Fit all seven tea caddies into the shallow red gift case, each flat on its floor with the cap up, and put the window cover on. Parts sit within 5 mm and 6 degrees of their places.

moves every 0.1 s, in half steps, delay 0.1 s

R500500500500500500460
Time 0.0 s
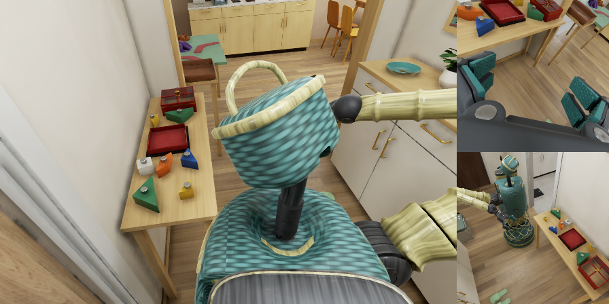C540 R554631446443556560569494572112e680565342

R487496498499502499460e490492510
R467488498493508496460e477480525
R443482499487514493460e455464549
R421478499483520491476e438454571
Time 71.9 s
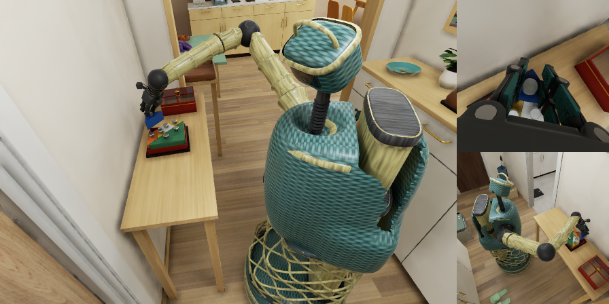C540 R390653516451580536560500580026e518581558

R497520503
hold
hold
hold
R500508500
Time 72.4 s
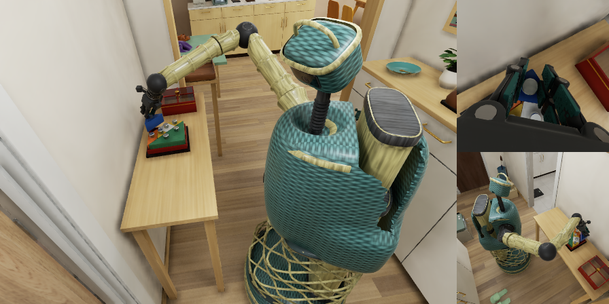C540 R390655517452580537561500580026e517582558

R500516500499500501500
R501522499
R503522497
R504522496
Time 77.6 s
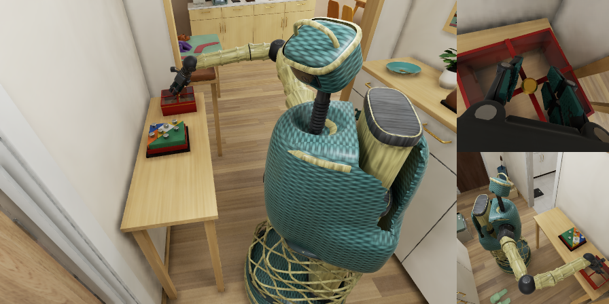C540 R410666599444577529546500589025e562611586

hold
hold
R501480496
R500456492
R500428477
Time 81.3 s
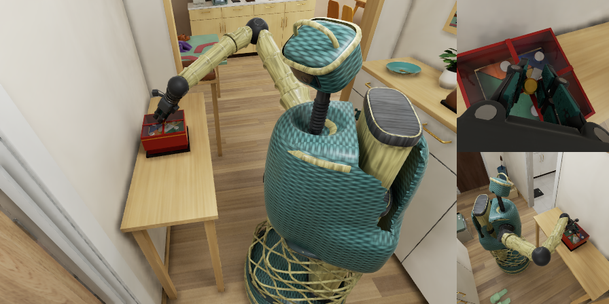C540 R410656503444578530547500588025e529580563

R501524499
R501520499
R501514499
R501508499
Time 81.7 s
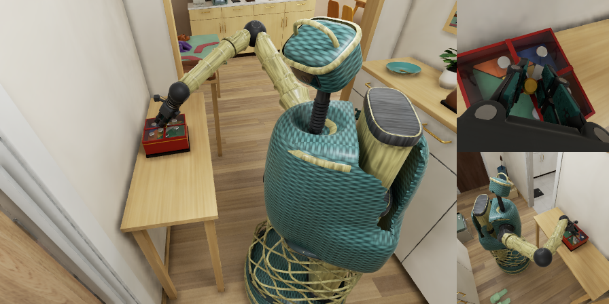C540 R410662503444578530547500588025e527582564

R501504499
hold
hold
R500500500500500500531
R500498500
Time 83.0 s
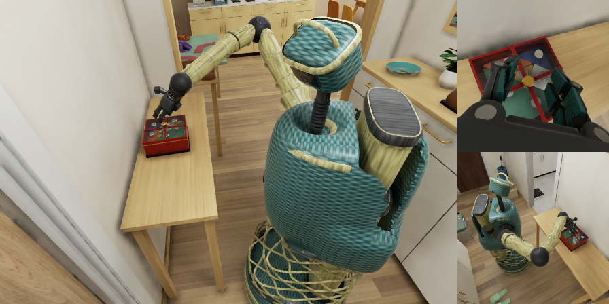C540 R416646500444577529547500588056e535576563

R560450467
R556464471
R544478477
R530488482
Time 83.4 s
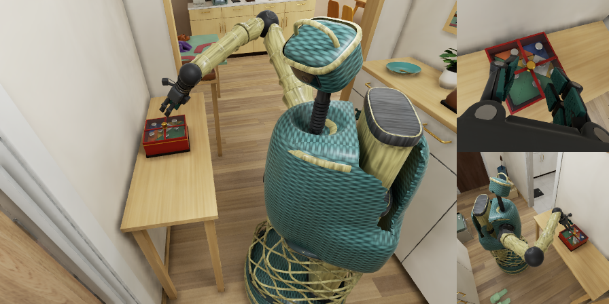C540 R429637493444577529547500588056e542571563

R514496492
R504498496
hold
hold
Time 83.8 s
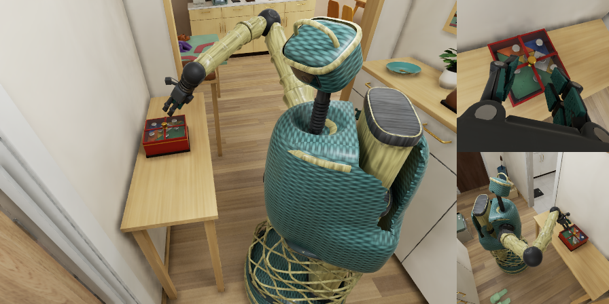C540 R430636492444578529547500588056e543571562

hold
hold
hold
R500500500
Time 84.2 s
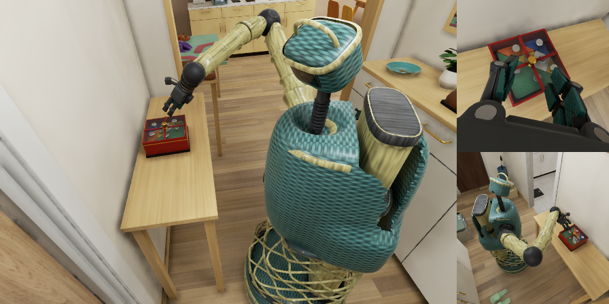C540 R430636492444578529547500588056e543571562

hold
hold
hold
hold
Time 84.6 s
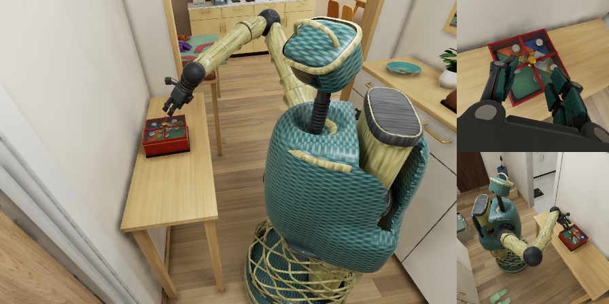C540 R430637493444578529547500588056e543571562

done
